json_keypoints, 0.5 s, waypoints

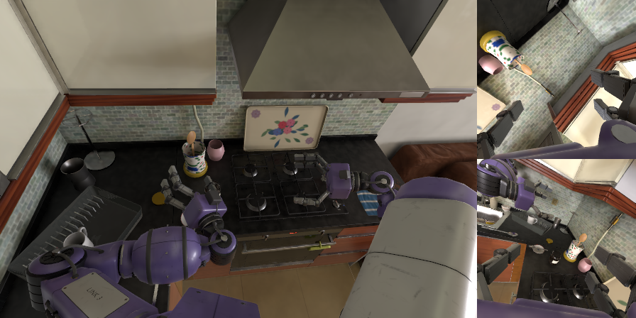R 521 -61 317, 19 95 -26, 97 -14 19, 128. L 510 278 333, 89 45 -4, -36 76 55, 128. Camera 67 178 931, 66 -7 -75, -2 -100 8
{"right": {"points": [498.8, -174.7, 347.6, 449.6, -50.6, 302.4, 593.3, -71.4, 330.8]}, "left": {"points": [402.9, 224.8, 337.7, 483.7, 334.5, 373.7, 536.4, 222.5, 292.6]}}

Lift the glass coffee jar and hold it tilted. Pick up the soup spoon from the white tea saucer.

{"right": {"points": [498.9, -174.9, 347.3, 449.7, -50.8, 302.0, 593.4, -71.7, 330.4]}, "left": {"points": [400.9, 225.7, 334.5, 481.9, 335.5, 369.6, 533.6, 224.2, 286.9]}}
